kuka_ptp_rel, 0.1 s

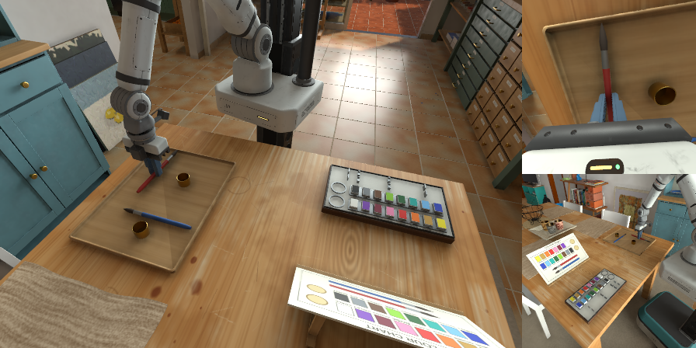R joints 5 38 115 0 27 -15, 536 -40 27, 1 0 -100, -19 98 0, 11. Torso joints 454. Camera 866 519 574, -62 -36 -70, -52 86 1

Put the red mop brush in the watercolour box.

PTP_REL {A1 -0.23, A2 -1.46, A3 0.19, A4 0.03, A5 1.25, A6 0.95}
GRIP(9.4)
